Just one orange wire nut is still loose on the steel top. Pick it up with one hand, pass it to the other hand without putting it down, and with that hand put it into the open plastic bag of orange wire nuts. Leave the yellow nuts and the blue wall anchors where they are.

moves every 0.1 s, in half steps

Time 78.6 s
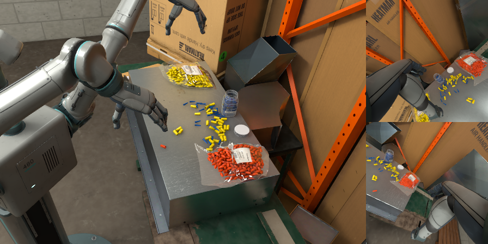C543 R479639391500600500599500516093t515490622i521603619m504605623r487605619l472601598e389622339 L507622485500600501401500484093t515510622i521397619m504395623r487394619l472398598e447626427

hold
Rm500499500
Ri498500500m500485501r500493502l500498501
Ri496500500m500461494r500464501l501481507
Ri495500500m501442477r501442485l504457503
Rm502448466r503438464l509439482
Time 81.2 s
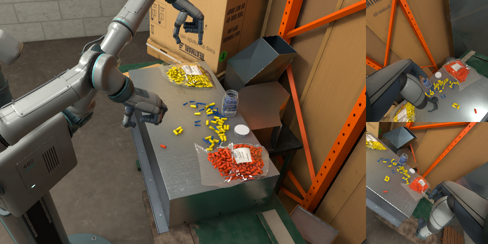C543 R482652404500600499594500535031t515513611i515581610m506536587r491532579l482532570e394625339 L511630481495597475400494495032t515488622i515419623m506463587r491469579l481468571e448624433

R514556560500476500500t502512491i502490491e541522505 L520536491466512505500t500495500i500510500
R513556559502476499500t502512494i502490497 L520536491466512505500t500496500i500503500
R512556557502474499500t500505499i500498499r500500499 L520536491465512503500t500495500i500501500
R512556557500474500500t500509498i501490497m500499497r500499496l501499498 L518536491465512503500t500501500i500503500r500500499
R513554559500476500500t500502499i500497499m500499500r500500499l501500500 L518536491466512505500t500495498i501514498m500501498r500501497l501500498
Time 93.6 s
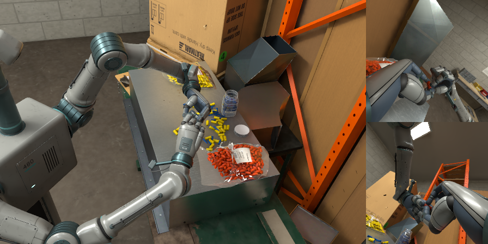C543 R514677435526526593511404524000t518538604i519555603m507532573r492529566l483531558e428714350 L513676435455526414411495545001t515468622i515436623m507468574r492472567l483469559e452623448

Rt500501499i500499499r500500499
R501500502t500499500i500501500r500500499l500500499 L501498502
Rt500497500i500503501r499500500l500500499e503494496 Li501506499m500500498r500499498
Rt500494501i499505501r499500500l500500501
R498498492t499486500i497516502m500501503r500500503l500500506 L503498505501500497500
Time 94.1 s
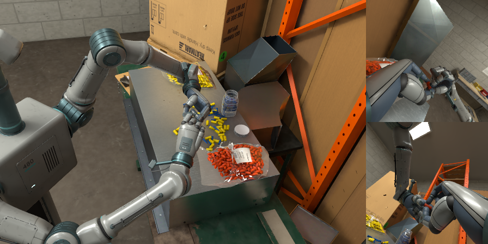C543 R514677435526526593511404524000t518533605i519559604m507533573r492529566l482531558e428713350 L514676435455526414411495545001t515468622i516436623m507468571r492471565l483469557e450622451

R495494482t498487502i497519502m500502506 L507496512503498496500
R491490471t499490502i498514501m500501506r500502509l500501506e496496471 L512494523503494494500t502490497r499500498
R488488461t499495501m499503508 L520494528507492492500
R483484452t500498499m499502507l500500505 L525500521511488487500
R478482446t500499499m499502507r500501504l500501505 L528508510513486482500
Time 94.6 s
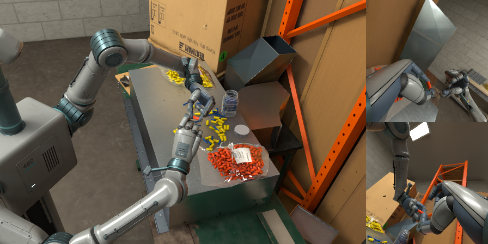C543 R511674426526526593511404524020t516521605i516576606m506536584r492531576l482531566e426713342 L519676441465536413407500538001t515468622i516436623m507468571r492471565l483469557e451622451

R474478443l500501505 L528516494515484478500
R473476442i500499500 L530520484517480477500
R475478450 L531522481517480477500
R478480459l500500501 L530526479517480477500e494508451
R485484472 L529526482517480477500e492510452
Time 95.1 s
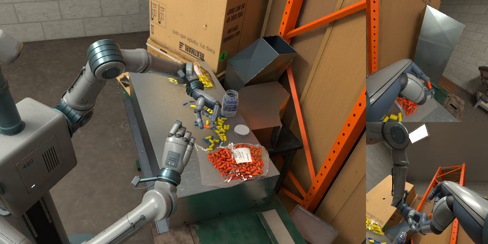C543 R504668412526526593511404524020t517521605i517575606m506536587r492531578l482532570e421713330 L528682436489554416404516523001t515468622i516436623m507468571r492471565l483469557e451624439

R490490481 L529524482517480477500
R494494489 L530526479518480474500
L530526479516480475500e492510459
L526526481517480477500e489508463
L521526484517480477500
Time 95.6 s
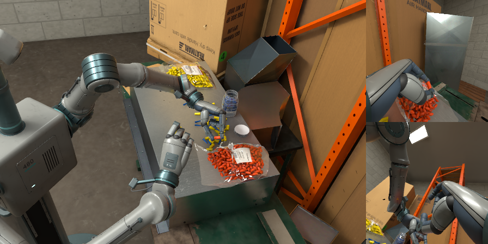C543 R503667410526526593511404524020t517520605i517575606m506536587r492531578l482532570e420713327 L536689432514565425406533511001t515468622i516436623m507468571r492471565l483469557e449627427

L513526486517480477500e484508466
L507528487517480477500e479502477
L500526491517480477500e477496487
L497528495517482477500e480496488
L495526496515484478500e486496494
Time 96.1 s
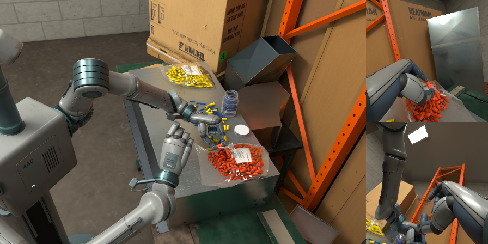C543 R503667411526526593511404524020t517520605i517575606m506536587r492531578l482532570e420713328 L539697429543570443416554502001t515468622i516436623m507468571r492471565l483469557e444628421

L495522496513486482500e490496498
L496518497511488487500e493496499
L497512499507490492500e496498497
L499506498503496494500e499500498
hold
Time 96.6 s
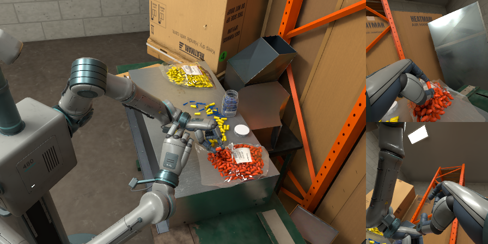C543 R503667411526526593511404524020t517520605i517575606m506536587r492531578l482532570e420713328 L538700429555568452422562499001t515468622i516436623m507468571r492471565l483469557e443627420

L500502500500500500500
hold
hold
hold
L510512502e515498519
L520528503e532498535
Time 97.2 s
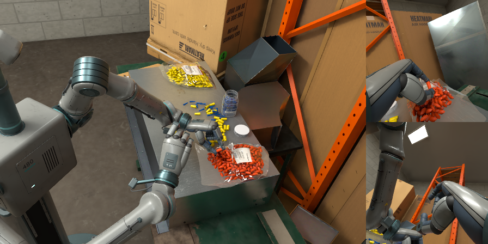C543 R503667410526526593511404524020t517520605i517575606m506536587r492531578l482532570e420713328 L540702429555569452421562499001t515468622i516436623m507468571r492471565l483469557e444627422

L525538505e542508527
L527538504
L522534502501498502500
L517526502t501490497i501508498
L512518501500500500500
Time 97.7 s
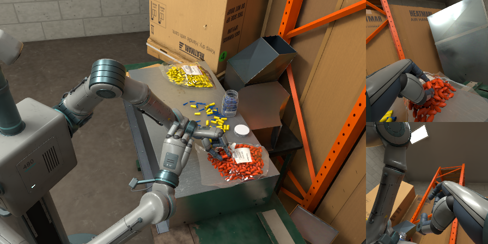C543 R503667410526526593511404524020t517520605i517575606m506536587r492531578l482532570e420713328 L546711430554569452421561499001t515467622i516435623m507468571r492471565l483469557e454631425

L507512501
L503506501
hold
L500504500
hold
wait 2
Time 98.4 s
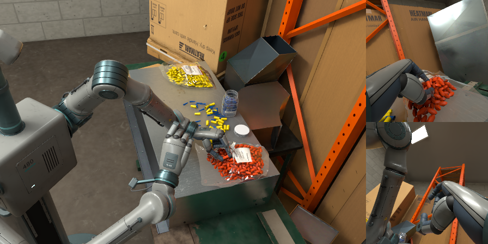C543 R503667411526526593511404524020t517520605i517575606m506536587r492531578l482532570e420713328 L546712430554569452421562499000t516466622i515434623m507468571r492471565l483469557e455632426

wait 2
Lt500493498m500500501r500500499l501500501
L497502499t499499499i500505499m500499503r500500503l500500502
Lt499508500i500497500m499498511r500499507l500500506
Lt499513500i500493500m499497513r499498511l500500510
L497498499t499514501i500493501r499498509l500499510
L493494499t498514501m500497507r500498506
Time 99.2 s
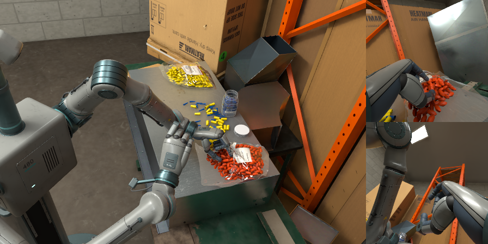C543 R503667411526526593511404524020t517520605i517575606m506536587r492531578l482532570e420713328 L545711430554569452421561499013t516474621i515427623m506465584r491469576l482469567e455632426

L488486499t498512501m500499503l500499505
L485476501t498510501m500499502r500500501l500499502
L480466504i500501500l500499502
L477458508t500498500
L473448517t500495500
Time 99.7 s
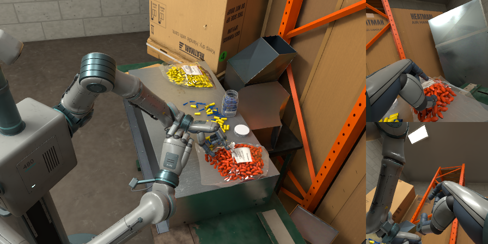C543 R503667411526526593511404524020t517520605i517575606m506536587r492531578l482532570e420713328 L540703431554569452421561499023t515483622i515426623m506464587r491469579l482468570e447627426

L469444523
L469444528t500497500
L471446527
L477454524
L481458519e463486506
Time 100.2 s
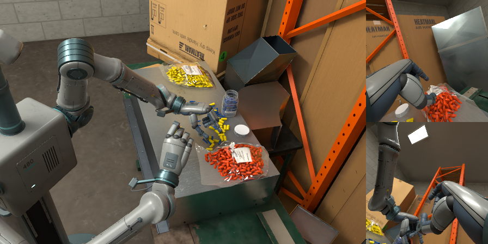C543 R503667411526526593511404524020t517520605i517575606m506536587r492531578l482532570e420713328 L533689438554569452421561499019t515479622i515427623m506464587r491469579l482468570e433620430

L485468515e472490503
L488478511e480494504
L492488506e488498504
L499496503e496500502
Le501500502
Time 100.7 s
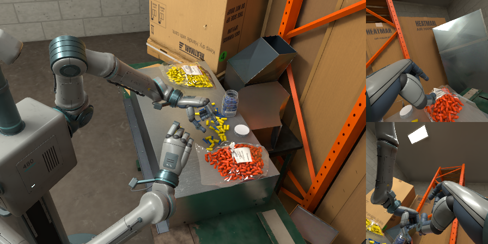C543 R503667411526526593511404524020t517520605i517575606m506536587r492531578l482532570e420713328 L531685441554569452421561499019t515479622i515427623m506464587r491469579l482468570e428618430

hold
L500500500
hold
hold
hold
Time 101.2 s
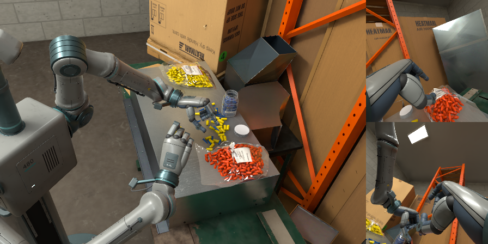C543 R503667411526526593511404524020t517520605i517575606m506536587r492531578l482532570e420713328 L531685440554569452421561499019t515479622i515427623m506464587r491469579l482468570e428618430

hold
hold
hold
hold
hold
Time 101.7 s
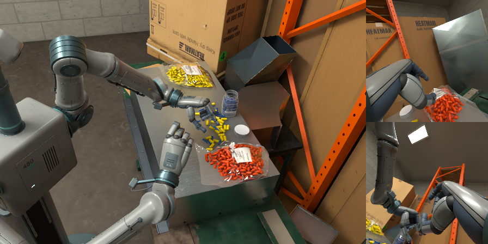C543 R503667411526526593511404524020t517520605i517575606m506536587r492531578l482532570e420713328 L531685440554569452421561499019t515479622i515427623m506464587r491469579l482468570e428618430

done
